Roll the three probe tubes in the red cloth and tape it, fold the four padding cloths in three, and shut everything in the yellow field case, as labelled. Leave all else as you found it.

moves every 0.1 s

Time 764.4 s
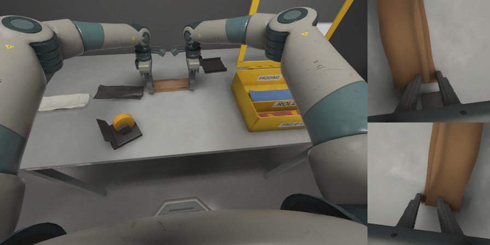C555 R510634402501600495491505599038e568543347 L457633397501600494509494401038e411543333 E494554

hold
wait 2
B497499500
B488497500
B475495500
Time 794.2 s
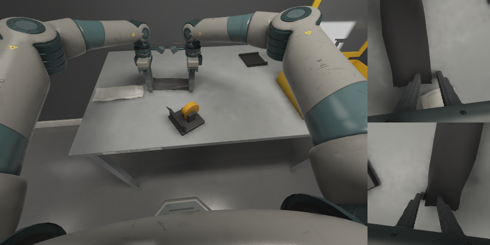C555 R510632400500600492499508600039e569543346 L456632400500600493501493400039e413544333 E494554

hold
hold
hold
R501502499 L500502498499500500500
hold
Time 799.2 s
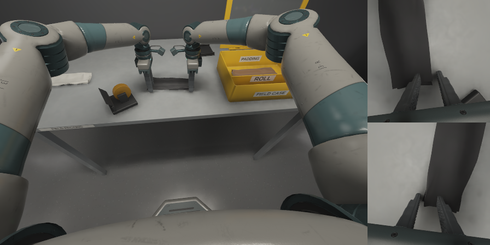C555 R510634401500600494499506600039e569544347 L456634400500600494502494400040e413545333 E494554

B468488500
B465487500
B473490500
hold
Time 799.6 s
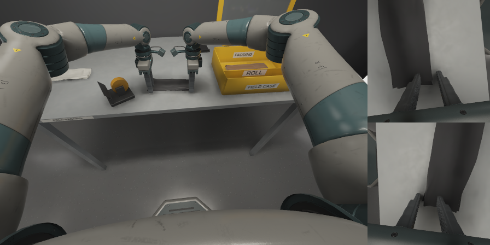C554 R510633401500600494498506600039e567544350 L455633401500600494501494400039e411545336 E494554

hold
hold
hold
R501502496500500500500
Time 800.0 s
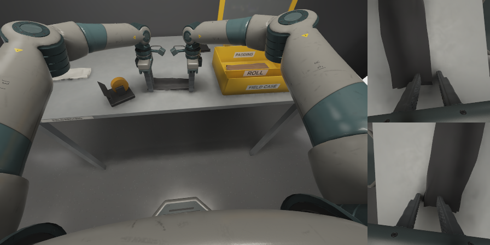C555 R510634401500600493499507600039e569544347 L456634400501600494501494400040e414545333 E494554

hold
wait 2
R500499499500500500500 L500499499500500500500
hold
R500499497 L500500497
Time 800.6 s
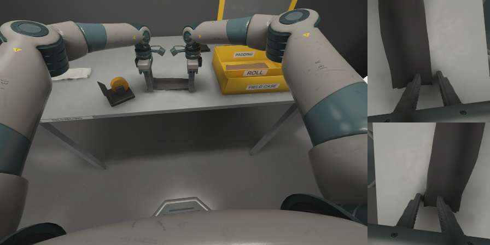C555 R510633401500600494499506600039e569544347 L456633400500600494501494400039e413545333 E494554

R501500495500500500503 L500500494500500500503
R501500490500499500500 L501500488500499500500
R502500485500499500503 L502500482500499500503
R503500479500498500500 L502500476
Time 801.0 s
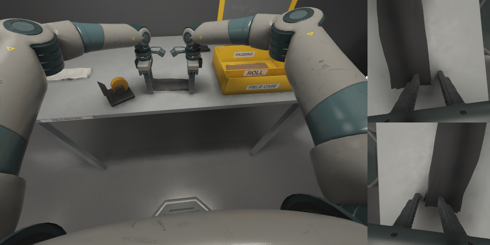C555 R510634398500600494498506600045e571543346 L456634397500600495502495400045e411544332 E494554

R503500475 L502500472500498500500
R503500473500498500500 L503500469
R503500473499498500505 L503500468499498500505
R503500472499498500500 L503500467499498500500
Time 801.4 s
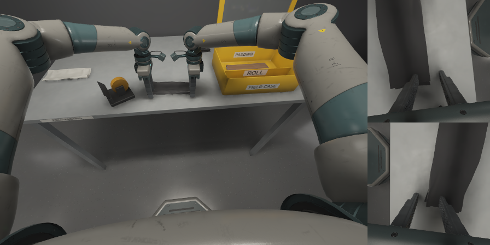C555 R511634391500600495496505600050e576541346 L457634389500600495504495400050e404541330 E494554

R504500472499498500500 L503500467499498500503
R504500472500498500500 L503500467499498500500
R503500472500498500505 L503500467499498500500
R503500472500498500500 L503500468499498500500
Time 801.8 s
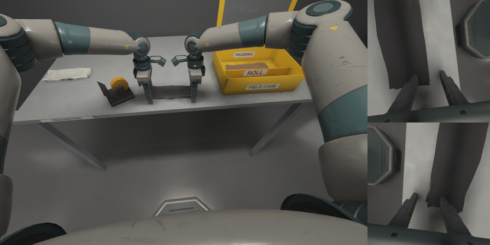C555 R512634383500600495494505600055e581539345 L458634380500600495506495400053e399538328 E494554

R503501472499498500500 L503501468500498500504e490493495
R503501474499498500500 L503501470
R504501476 L503501471499498500500
R503501480499499500500 L502501476
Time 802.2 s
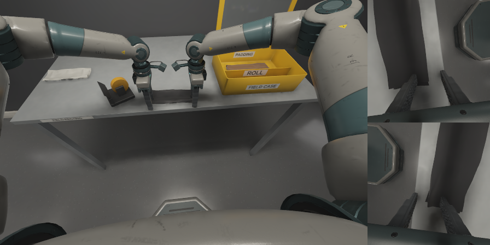C555 R513634375500600496492504600055e584538344 L459634371500600496508496400058e395536326 E494554

R502501485500499500503 L502501483499499500500
R501502491505499500500e504494498 L501502489505499500500
R501504495511499501500 L500504494511500501500
R501505497517500501500 L500505496517500501500
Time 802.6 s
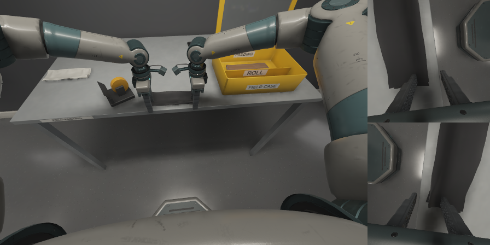C555 R513634373500600502491498600058e586536343 L459634368500600502509502400058e393534325 E494554

R501506497520500502500 L500506497520500502500
R500506498521500502500 L500506497521500502500
R500506498521500503500 L500506497521500502500
R500506498521500503500 L501506497521500502500
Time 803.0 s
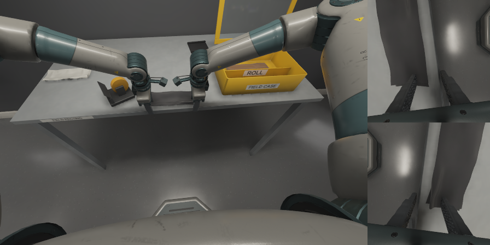C555 R513636373499598522491478597058e589533342 L459636368497598522509522403058e391531323 E494554

R500506497522500503500 L501506497522500502500e497504500
R500506496522500502500 L501506496522500502500
R500506496522500502500 L501506496522500501500
R500505496522500502500e496521504 L501505495521500501500
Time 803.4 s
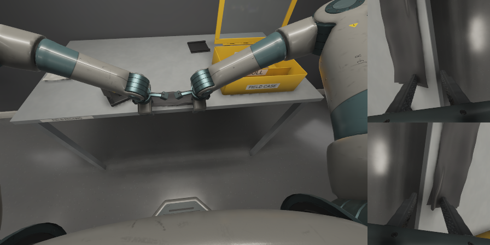C555 R513637373497589545492455589059e590536342 L459637368495589544508545411058e390533324 E494554

R500505496522500502500e494523505 L501505495522500501500
R500505495522500502500e492528505 L501505495522500502500
R500505495522500503500e490531505 L501505494522500502500
R500505495522500503500 L501505494522500502500
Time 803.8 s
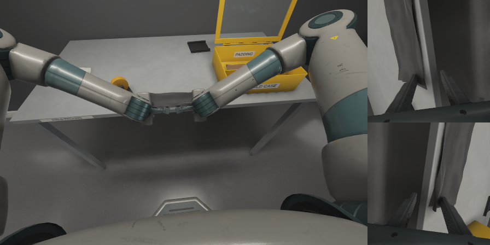C555 R513638372495574567493433574059e588544343 L459638367494574566506567426058e391542325 E494554

R500504494521500503493 L501504494521500502494
R499502494516500502500 L501502494517500501500
R500502494509500501494 L501501493510500500493
R500500495 L501500495504500500500
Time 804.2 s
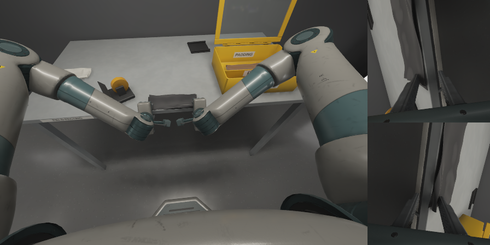C555 R513639371493561579495421561047e585553345 L459639366493561579505579439047e394552327 E494554

R500500495501500500493 L501500495500500500494
R501499495 L501499495
R501500495499500500494 L500500494498500500493
R501499496 L500499495
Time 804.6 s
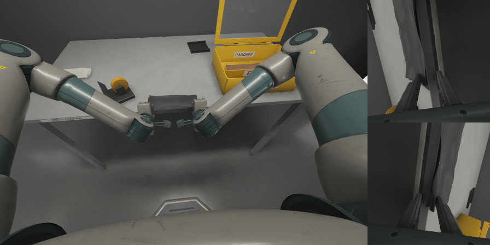C555 R513638370493560580495420560037e585554345 L459638365493560579505580440039e395552327 E494554

R501500495498500500493 L500498494498500500490
R501499495 L500497493
R501500495498500500493 L501496493498500500485
R501499494 L501495492
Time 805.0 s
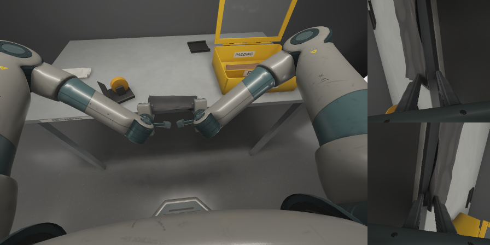C555 R513636369493560580495420560025e585553344 L459638364493560580505580441038e395552327 E494554

R501500494498500499492 L501494492497500500481e499492500
R501499495 L500496493e500490500
R500501497498500500494 L500500498498500500493
R500499497 L500499497499500500493
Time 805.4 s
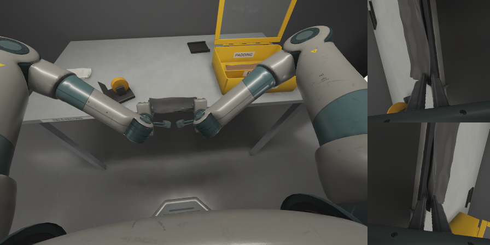C555 R513636368493560580494420560013e585553345 L460636364493560579506580440013e395550328 E494554

R501500496498500500495 L500500495498500500495
R501499495 L500499495
R501501495 L500498495499500500494
R500500495 L500499496
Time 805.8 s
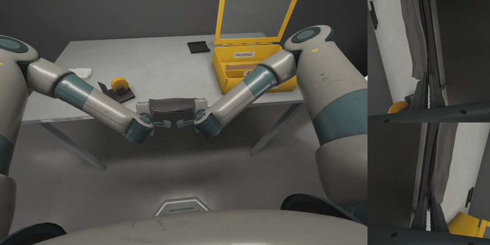C555 R514635367493560579494420560008e585552345 L460634363493560579506580440005e395550328 E494554

R500499496
L500501496498501500500
hold
hold
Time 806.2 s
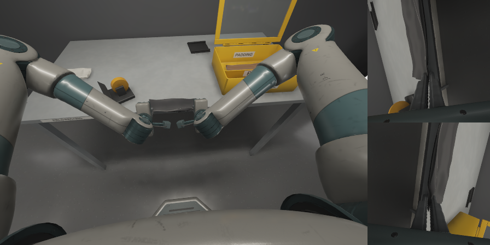C555 R514635366493561579494421561007e585552345 L460634362493560579505580440004e395549327 E494554

L500502497
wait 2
R500495499 L500498498
R500490499 L500492498
R500479501498500500495e504479498 L500481499497500500500
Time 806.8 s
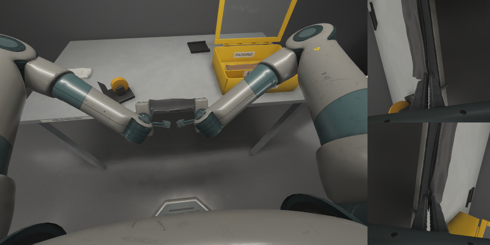C555 R514633366493561579494421561005e585551344 L460633362493561579505579439004e395549327 E494554

R499469504497500500500e507467497 L499469503496500500500
R499460513494500499500 L498460513494500499500
R498456522492500499500 L497455522492500499500
R497454530491501499500 L497453530491500499500e485446483
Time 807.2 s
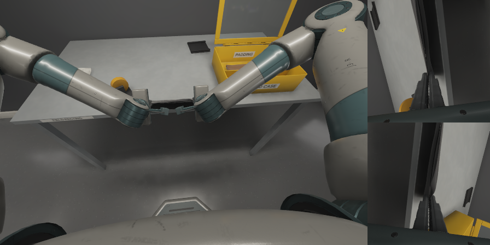C555 R513622371494566575494425566003e588539343 L459622366493566575506575434004e391538325 E494554

R496453533491500499500 L497452534491500499500e488447482
R496453534491500500500 L497452535491500499500
R496452534492500500500 L497453535491500499500
R496453535492500500500e507462487 L497453536492500499500
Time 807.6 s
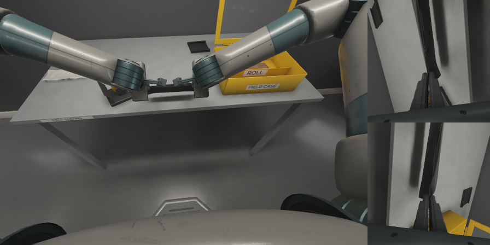C555 R512610380494572569493431572003e593525339 L458609376494572569506569428004e388522319 E494554

R496454537492500500500 L497455537492500499500
R496457539492500500500 L497457539493500499500
R496460540492500500500 L496460540492500499500
R496463542492500500500 L496463542493501499500e509483497
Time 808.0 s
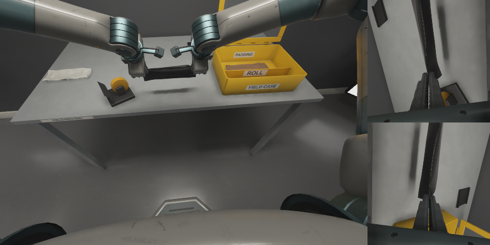C555 R511595394495579561493439579003e593515335 L457595389494579561507561421004e388513316 E494554

R495466543493500499500 L496466544493501499500e512488501
R495469546493500499500 L495470546493501499500e516494506
R495471547493501499500 L495472548493501499500e519499510
R495476546494501500500 L495475547493500499500
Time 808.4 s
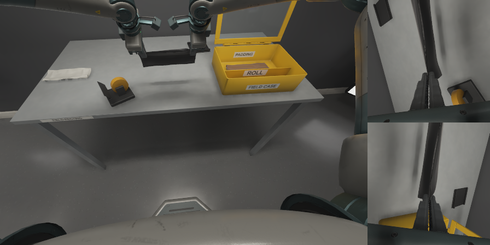C555 R510587406496583555493445583003e589511335 L456587402495583555506555417004e392509316 E494554

R496480542494501500500 L496479543494500499500
R497485533496500500500 L497485533496500499500
R498489523 L498490523
R499493512499500500500 L499494512
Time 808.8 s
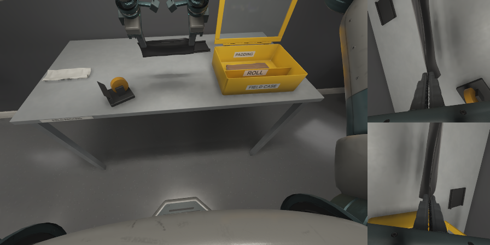C555 R509582418496586550493450586003e582512337 L455582414496587550507550414004e398510319 E494554

R499496505 L499496505500500500500
hold
hold
hold
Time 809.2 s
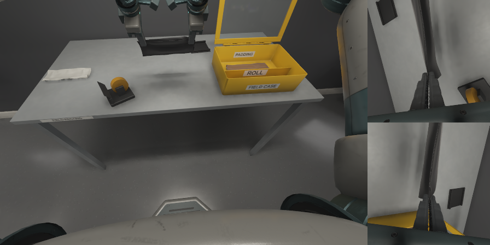C555 R509581420496587550494450586003e581513338 L455581415496587550507550414004e399511320 E494554

hold
hold
hold
hold
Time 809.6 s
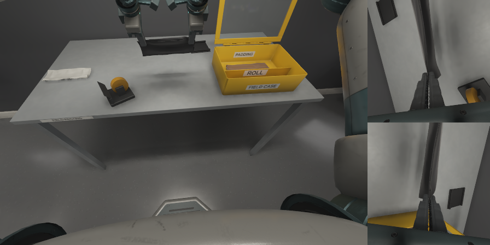C555 R509581420496586550494450586003e581513338 L455581415496587550507550414004e399511320 E494554

hold
B501497500
B502490500
B502480500
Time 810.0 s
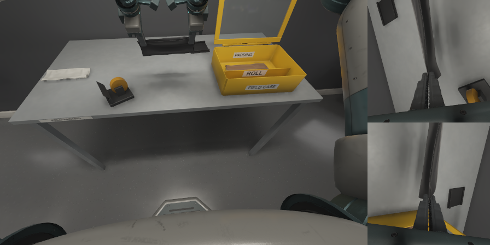C555 R509581420497586550493450586003e582513338 L455581416497587550507550414004e399511320 E494554

B503471500
B505462500
L504498499 B506454500
B506447500
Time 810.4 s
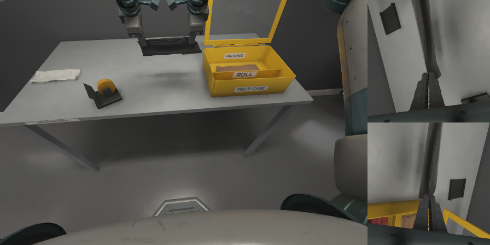C555 R509581420496586550494450586003e579513337 L455581416497587550507550414004e397511320 E494554

B507442500
B508437500
B509432500
B509429500
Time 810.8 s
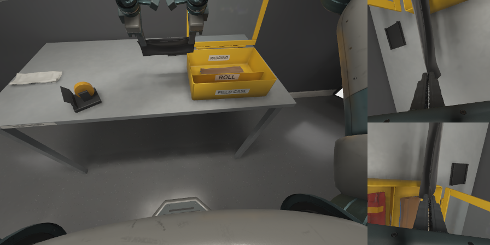C555 R509581420496586550494450586003e578513337 L455581416497587550507550414004e396511320 E494554

B509427500
B509426500
B509427500
B509429500
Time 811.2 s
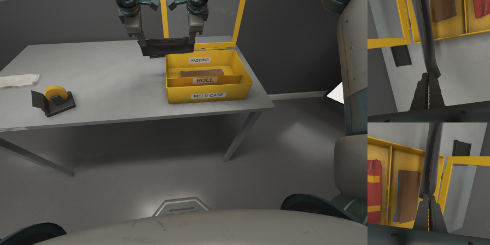C555 R508581420496586550494450586003e577513337 L455581416496587550507550414004e395511319 E494554

B508432500
B508435500
B507441500
B507447500
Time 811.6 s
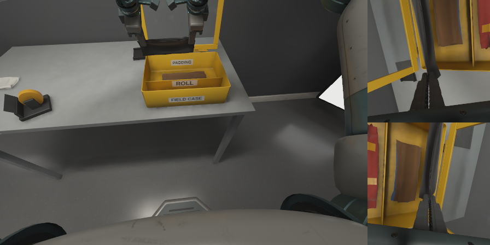C555 R508581420496586550494450586003e581513338 L455581416496587550507550414004e398511320 E494554

B506454500
B505461500
B503470500
B502479500
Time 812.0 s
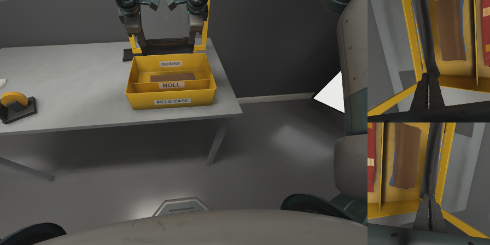C555 R508581420496587550494450586003e580513337 L454581415496587550507550414004e398511320 E494554

B502488500
hold
hold
hold
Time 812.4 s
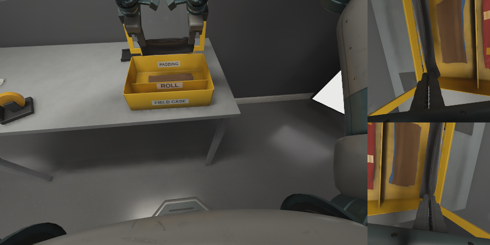C555 R508581420496587550494450586003e581513338 L454581416496587550507550414004e399511320 E494554

hold
hold
hold
L500499499
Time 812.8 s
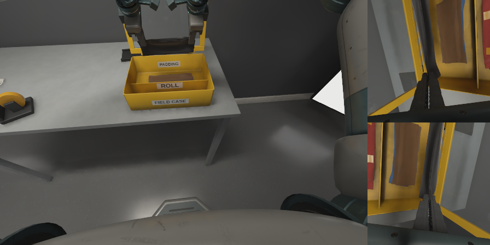C555 R509581420496586550494450586003e581513338 L455581416496587550507550414004e399511320 E494554

hold
R499500499 L499500499
R499503500 L499503500
R499508501 L499507501
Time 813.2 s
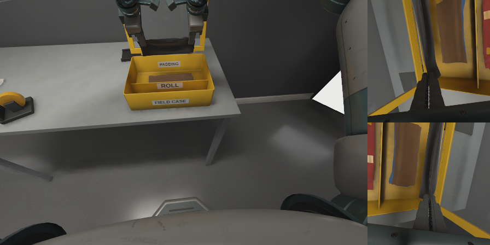C555 R508581420496586550494450586003e581513338 L455581416496587550507550414004e399511320 E494554

R499515504 L499515504
R499523506 L499523507
R499530509 L498531509
R499536511 L498536511
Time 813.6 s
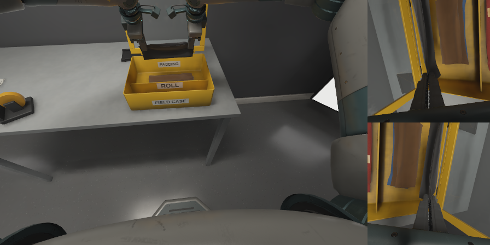C555 R508589422496587550494450586003e580517340 L454589418496587550507550414004e399515322 E494554

R499538513 L499538513
R500539514 L499539514
R500539513 L500539513
R501539510 L501539510
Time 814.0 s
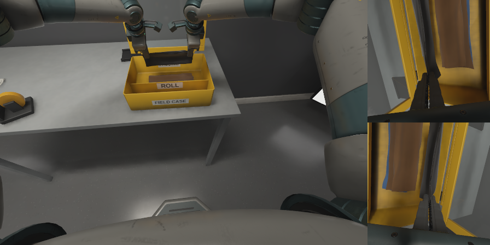C555 R508601427496587550494450586003e578524342 L454601423496587549507550413004e401523325 E494554

R500539503 L501540503
R501539495 L501539495e503520506
R501537486501500500500 L501537486501500501500
R502535480e506514501 L502535479502501501500
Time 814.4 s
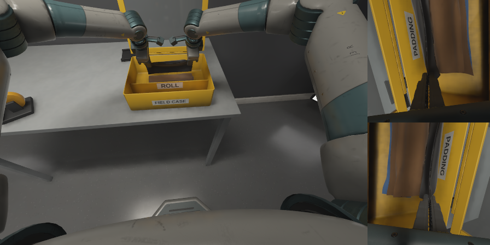C555 R508613426496586550494449586003e577531344 L454614422496587550507550414004e402529327 E494554

R503533475502500500500e508511500 L502532474
R503531472 L502530473503500500500
R503527472502500500500 L502527473
R503522475 L503523475
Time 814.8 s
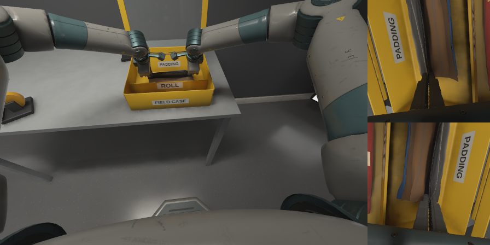C555 R509623418496585552494447585003e580534344 L455623414496585552506553415004e399531327 E494554

R502517481 L502517480
R502511486 L501511486
L500506492
R501502495
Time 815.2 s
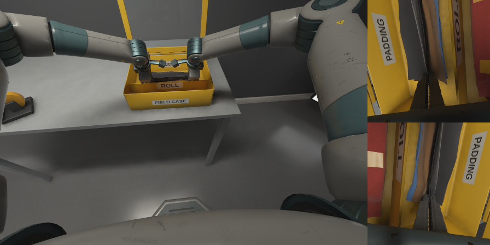C555 R509627414496585553494447585003e582536344 L455627410496585553507553415004e397533326 E494554

hold
L500499498
hold
R500499499
hold
R500499499500500500510 L500498499501500500506
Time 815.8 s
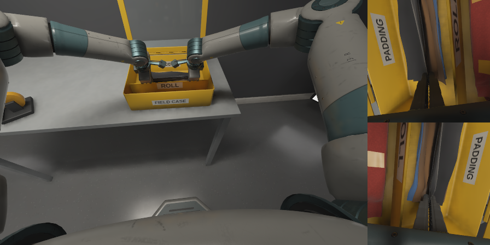C555 R509627414496585553494447585003e582536344 L455627410496585552507553415004e397533326 E494554

R500498500500500500506 L500498500
R500497501500500500510 L500497501501500500507
R500495502 L500495502
R499494503500500500504 L500494503
